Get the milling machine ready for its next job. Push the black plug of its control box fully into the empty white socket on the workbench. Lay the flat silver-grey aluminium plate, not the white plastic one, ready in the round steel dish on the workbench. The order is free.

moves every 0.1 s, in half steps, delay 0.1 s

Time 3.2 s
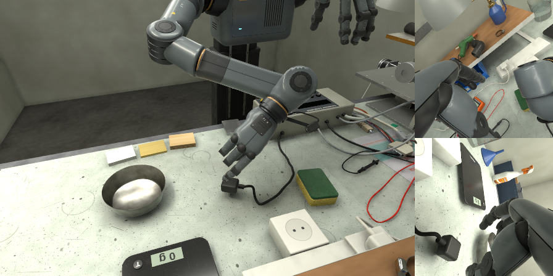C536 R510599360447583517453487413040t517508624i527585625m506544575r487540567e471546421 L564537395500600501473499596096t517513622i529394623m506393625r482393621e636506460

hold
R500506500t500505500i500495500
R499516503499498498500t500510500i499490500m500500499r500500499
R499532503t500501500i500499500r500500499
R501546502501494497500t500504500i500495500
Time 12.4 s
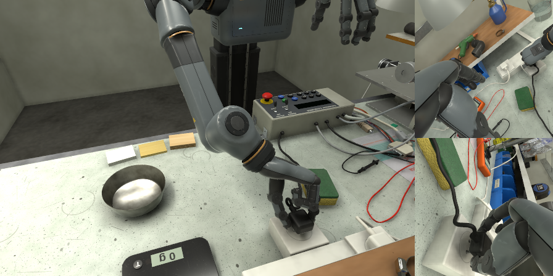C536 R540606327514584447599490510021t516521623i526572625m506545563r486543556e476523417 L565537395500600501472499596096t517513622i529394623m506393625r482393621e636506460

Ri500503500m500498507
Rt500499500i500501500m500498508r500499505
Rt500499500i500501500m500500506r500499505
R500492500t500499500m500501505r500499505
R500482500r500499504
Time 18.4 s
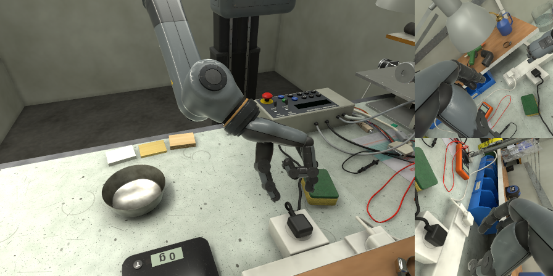C536 R532583325518583447598485510028t517516623i526577625m506544575r487540566e472504418 L565515395500600501473499596096t517513622i529394623m506393625r482393621e636483460

hold
R500498504
R497500525503500501500 L501498502
R493502551505500502500t500497500i500503500
R489504583510502502500t500491500i501509500
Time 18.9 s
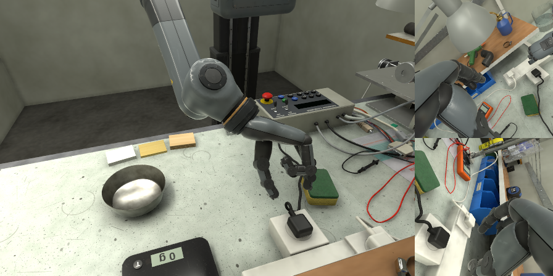C536 R532584328518584448598485510028t517516623i526577625m506544575r487540566e470503418 L565514395500600501472499596096t517513622i529394623m506393625r482393621e636483460

R488506607514502503500t500486500i501514500
R486504618517500504500t500488500
R487506620519500505500
R487508620524502505500
R488510618524502505500
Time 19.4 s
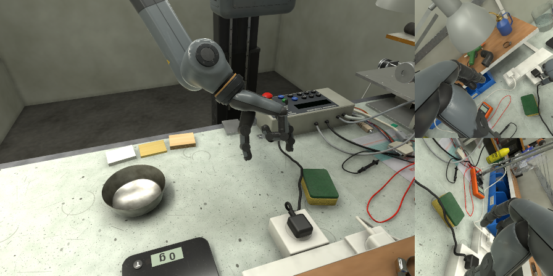C536 R528585357514590459599488506050t517501623i528591625m506544575r487540566e453493426 L565514395500600501473499596096t517513622i529394623m506393625r482393621e636483460

R487510616524500505500
R486510618526500506500e486454523
R486510618526500506500
R485510616526500506500
R485510616525500507500
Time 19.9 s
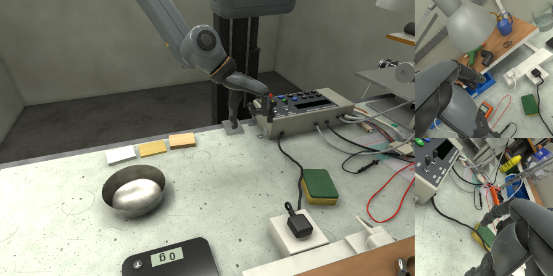C536 R524588389509598480600492503050t517501623i528591625m506544575r487540566e445483434 L565514395500600501472499596096t517513622i529394623m506393625r482393621e636483460

R485512616525500507500e479488524
R484516617525500507500e470506527
R480524614523500508500e469518526
R481546605518500508500e474538515
R485564590513498505500e478554505
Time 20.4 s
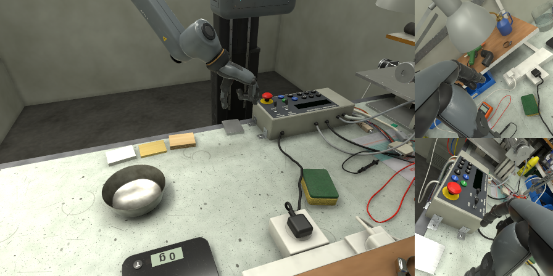C536 R520592420503600499600497501050t517501623i528591625m506544575r487540566e438481441 L565514395500600501472499596096t517513622i529394623m506393625r482393621e636483460

R490566569e487554499
R494552544504500500500e489544500
R498530522
hold
hold
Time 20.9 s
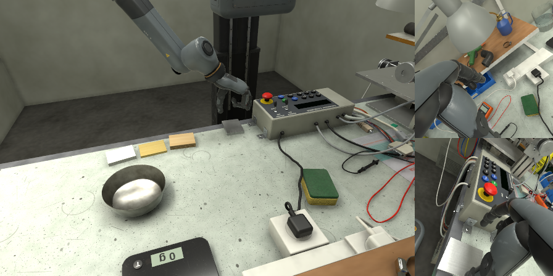C536 R518605434501600504600499502050t517501623i528591625m506544575r487540566e434493442 L565514395500600501472499596096t517513622i529394623m506393625r482393621e636483460

hold
R497514497
R494530496500498500500
R493544499
R493550499497498499500
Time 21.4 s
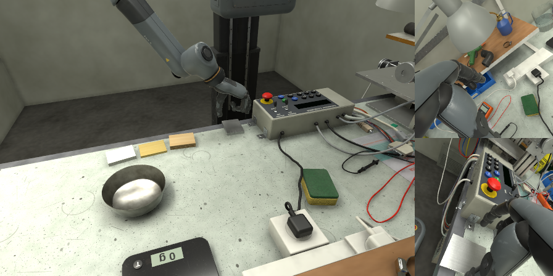C536 R518609434501600504600499503050t517501623i528591625m506544575r487540566e434496442 L565514395500600501472499596096t517513622i529394623m506393625r482393621e636483460

R495544498
R497534499
R500524500
R500518500
R500512500
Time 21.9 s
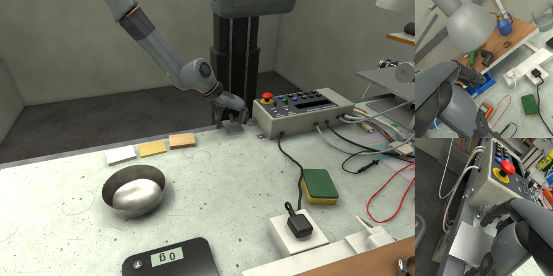C536 R517619433501600503600498503050t517501623i528591625m506544575r487540566e434506442 L565514395500600501472499596096t517513622i529394623m506393625r482393621e636483460

R500508500
hold
R500502500
hold
hold
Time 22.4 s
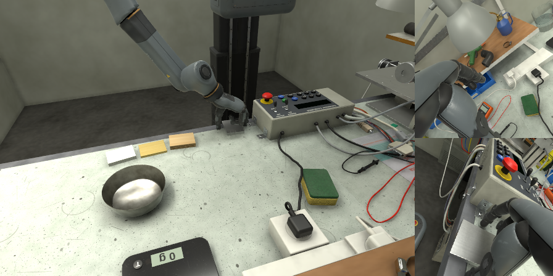C536 R517620434501600503600499503051t517500623i528591625m506544575r487540566e434507442 L565514395500600501472499596096t517513622i529394623m506393625r482393621e636483460

hold
Rt500501500
R500502500500500500500t500501501
hold
Rt500504500i499496500
R498502501500500500500i499493501
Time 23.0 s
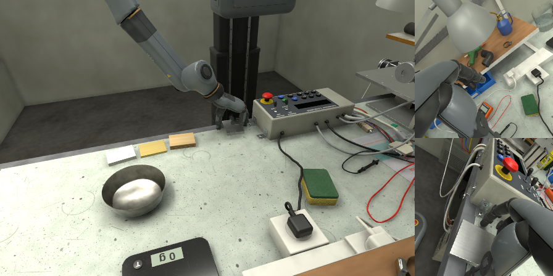C536 R517620434501600503600499503051t517500624i528591625m506544575r487540566e435507441 L565514395500600501472499596096t517513622i529394623m506393625r482393621e636483460

hold
Rt500506500i499494500
Rt500506500
Ri500501499
Rt500506500i500503500
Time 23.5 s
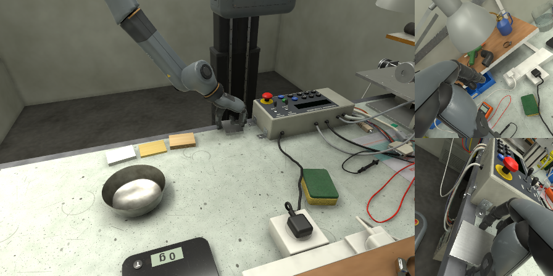C536 R517620434500600503600500503043t516504623i527583625m506544575r487540566e435507441 L565514395500600501472499596096t517513622i529394623m506393625r482393621e636483460

hold
Rt500506500
hold
hold
Rt500505501
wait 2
Rt501503500
R502502499
hold
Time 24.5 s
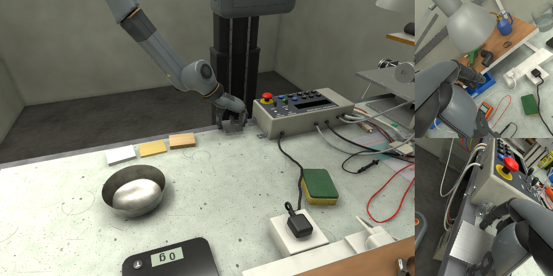C536 R517620434500600503600500503042t516507624i527586625m506544575r487540566e435507441 L565514395500600501472499596096t517513622i529394623m506393625r482393621e636483460

R500500500i500495500
R500500500t500510500i499489499m500500497r500500497
Rt501515500i499484499
Rt501515499i499487499m500500497r500500497
Rt501516499i499487499m500500497r500500497
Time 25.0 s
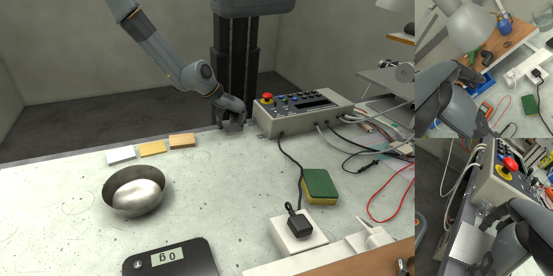C536 R517620434500600503600500503037t517509624i527580625m506544572r487540564e435507441 L565514395500600501472499596096t517513622i529394623m506393625r482393621e636483460

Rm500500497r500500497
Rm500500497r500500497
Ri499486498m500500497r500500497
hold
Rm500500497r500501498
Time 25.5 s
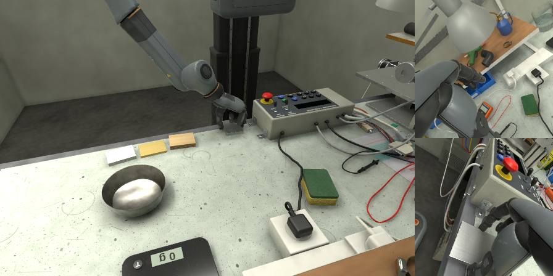C536 R517620434500600503600500503036t516510624i527580625m506544568r487540559e435507441 L565514395500600501472499596096t517513622i529394623m506393625r482393621e636483460

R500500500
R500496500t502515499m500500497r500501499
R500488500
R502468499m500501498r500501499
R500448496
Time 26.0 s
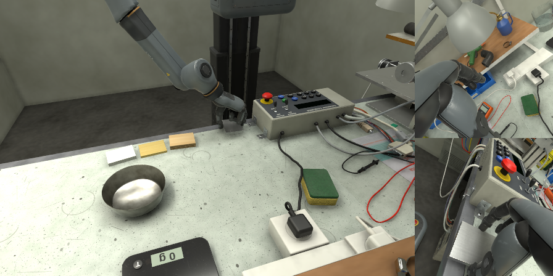C536 R516618433500600503600499503036t516510624i527580625m506544564r487542558e434506441 L565514395500600501472499596096t517513622i529394623m506393625r482393621e636483460

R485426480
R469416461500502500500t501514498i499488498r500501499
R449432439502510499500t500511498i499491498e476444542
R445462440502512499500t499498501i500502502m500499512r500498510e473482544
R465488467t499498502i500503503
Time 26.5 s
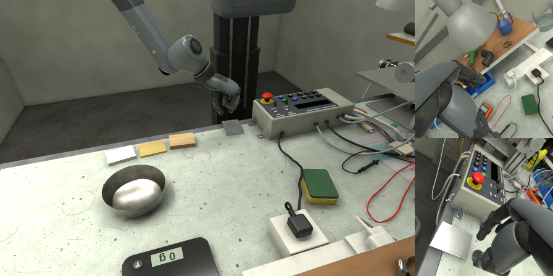C536 R509600423501600503600499499005t518531622i525560622m506545563r486543556e431490447 L565514395500600501472499596096t517513622i529394623m506393625r482393621e636483460

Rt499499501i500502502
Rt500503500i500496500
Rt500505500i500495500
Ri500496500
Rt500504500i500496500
